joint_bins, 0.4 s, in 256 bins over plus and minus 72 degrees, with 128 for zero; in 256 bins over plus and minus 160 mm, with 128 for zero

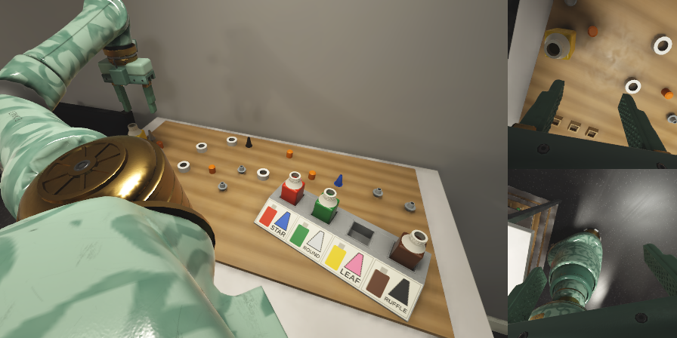R joints 143 70 -112 123 -109 123 -158, 366 -319 267, 0 1 -100, -22 -98 -1, 110. L joints 106 121 -79 76 133 -136 60, 106 743 187, 0 -1 -100, 83 -56 0, 62. Torso joints 314. Base. Head 63 42. Camera 113 75 497, 33 66 -67, 89 -45 0

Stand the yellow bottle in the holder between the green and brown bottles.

128 128 128 128 128 128 128 255 145 122 115 97 104 141 102 144 128 128 128 128 128 128
